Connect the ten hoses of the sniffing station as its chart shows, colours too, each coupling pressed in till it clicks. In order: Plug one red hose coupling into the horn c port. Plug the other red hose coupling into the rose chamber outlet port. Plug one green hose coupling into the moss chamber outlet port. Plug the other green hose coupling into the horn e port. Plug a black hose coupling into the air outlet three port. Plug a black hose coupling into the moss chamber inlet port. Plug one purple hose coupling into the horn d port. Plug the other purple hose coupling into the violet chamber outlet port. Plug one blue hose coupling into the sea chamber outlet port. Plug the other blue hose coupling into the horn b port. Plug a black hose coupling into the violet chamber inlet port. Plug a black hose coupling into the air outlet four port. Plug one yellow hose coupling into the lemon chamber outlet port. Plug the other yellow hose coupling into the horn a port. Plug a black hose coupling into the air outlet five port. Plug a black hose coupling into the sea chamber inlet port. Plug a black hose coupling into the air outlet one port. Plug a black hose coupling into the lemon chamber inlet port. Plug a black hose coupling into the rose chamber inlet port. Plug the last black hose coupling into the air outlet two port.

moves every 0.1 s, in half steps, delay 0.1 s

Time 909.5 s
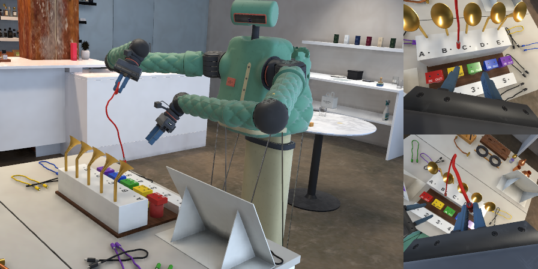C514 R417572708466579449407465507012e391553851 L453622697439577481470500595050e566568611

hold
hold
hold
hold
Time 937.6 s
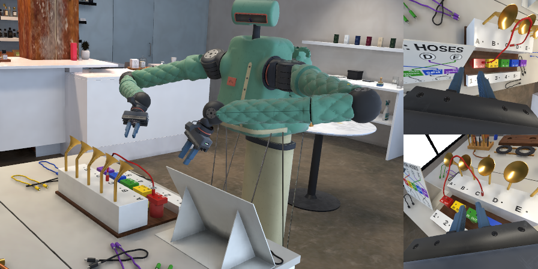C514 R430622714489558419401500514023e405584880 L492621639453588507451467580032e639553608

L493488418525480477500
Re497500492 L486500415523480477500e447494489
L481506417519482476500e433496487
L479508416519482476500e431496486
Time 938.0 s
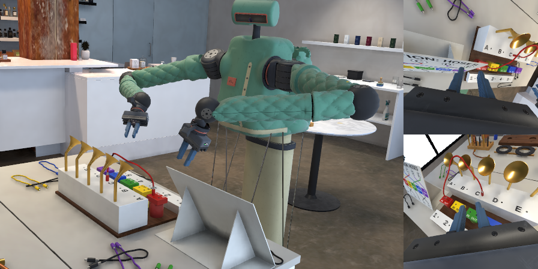C514 R430622714489558419401500514023e405584880 L491619622466592519434462566032e635551607

L480510414520480474500e423504487
L478510410518478472500e413506488
L476508410516478472500
L476510410516480472500
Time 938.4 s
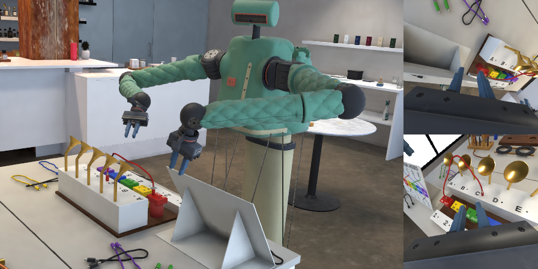C514 R430622714489558419401500514023e404584880 L486621603480594529420467550032e622550604

L478510412516480472500
L478510410514480470500
L480514414512480469500
L482520425510482471500
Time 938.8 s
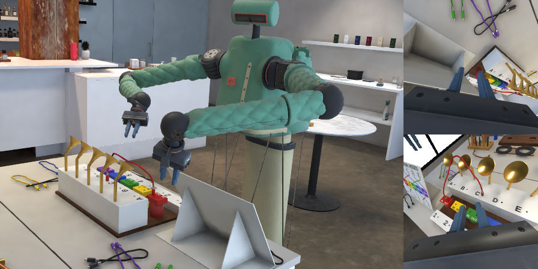C514 R430622714489558419401500514023e405584880 L481623584494592539408480534032e604551603

L488530442508484475500
L492540458505486478500e399522514
L497548475502490484500
L500548488502494488500
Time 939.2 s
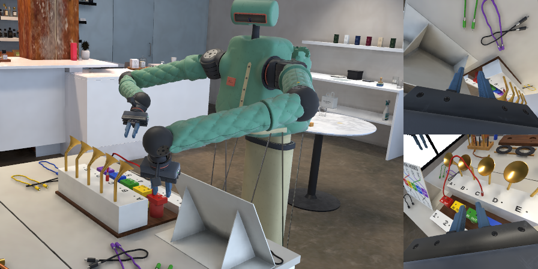C514 R430622714489558419401500514023e405584880 L478630571506589545403495522032e586554605

L503540496
L502526500
hold
L504504503
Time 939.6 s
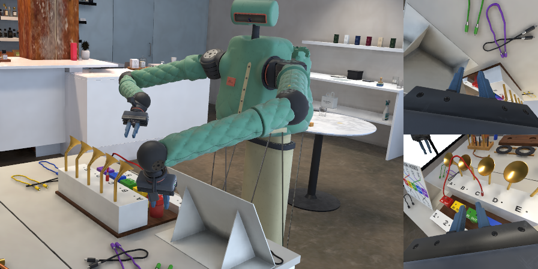C514 R430622714489558419401500514023e405584881 L478638569509588547402500519032e580558606

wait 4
L502496502
hold
L502496502
hold
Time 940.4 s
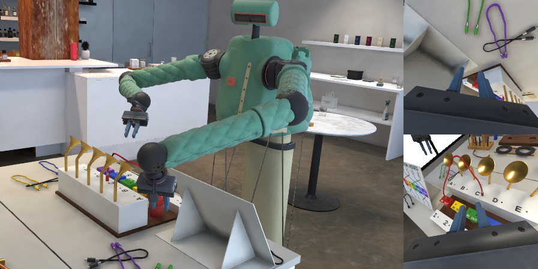C514 R430622714489558419401500514023e405584881 L478639569509588546402500519032e580558606

hold
Le467498505
Le461480505
L500494502e457468506
Le454464508
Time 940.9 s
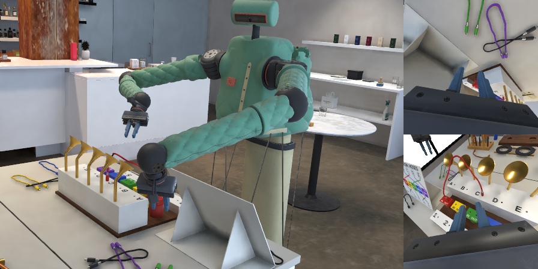C514 R430622714489558419401500514023e405584881 L478639569509588546402500520032e579556606

Le450462509
Re498502488 L502496502e448464511
Le448468513
Le443468514
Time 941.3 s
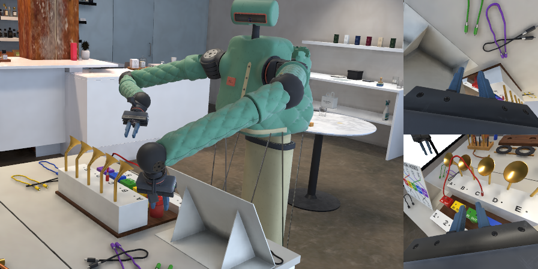C514 R430622714489558419401500514023e405584881 L477639570509588546402500520032e575545607

Le441470516
Le443474518
Le443480518
Le441482520
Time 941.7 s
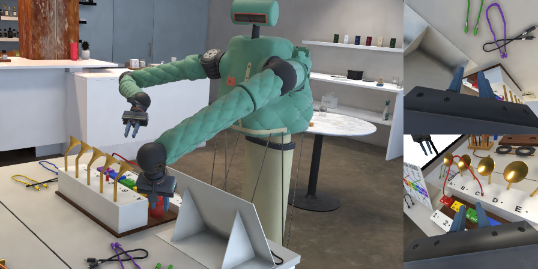C514 R430622714489558419401500514023e405584881 L477639569509588546402500519032e569535609

Le443486520
Le449496517
hold
hold
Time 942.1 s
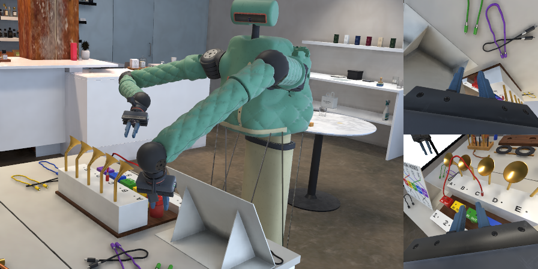C514 R430622714489558419401501514023e405583881 L477639569509588546402500519032e562527612

hold
L504506501
L504518501e484548500
L504536503e491570495
L506556501e495594491
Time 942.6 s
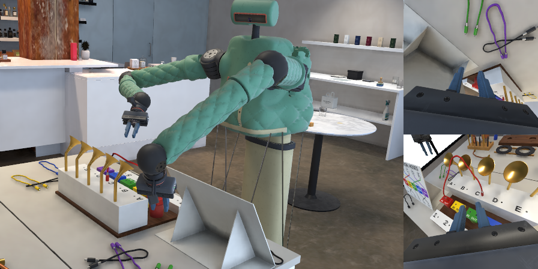C514 R430622714489558419401501514023e405584881 L477641569509588546402500520032e562529612

Re497504492 L506574501e497612494
Re497504492 L506588499e494624499
L504592501e489632505
L506592501e484626512
